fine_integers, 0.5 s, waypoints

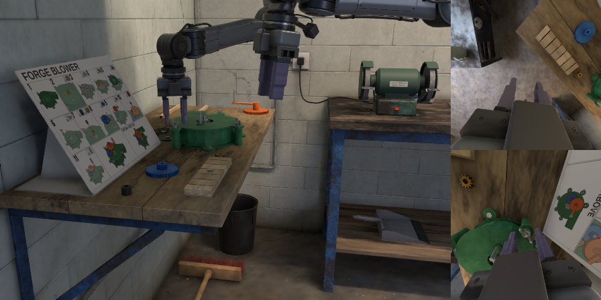R 382 -164 934, 0 0 -100, 99 -15 0, 38. L 260 242 1072, 12 1 -99, 9 -100 0, 39. Base. Camera 621 1071 1217, -29 -91 -29, -95 30 0
38199,-16409,93434,-23828,-20472,12,3774,25998,24215,107169,-31266,-1358,-1907,3909,0,0,0

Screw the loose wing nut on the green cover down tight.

38284,-16324,93453,-23828,-20458,0,1174,26025,24232,107171,-31262,-1358,-1914,3909,8,16,0
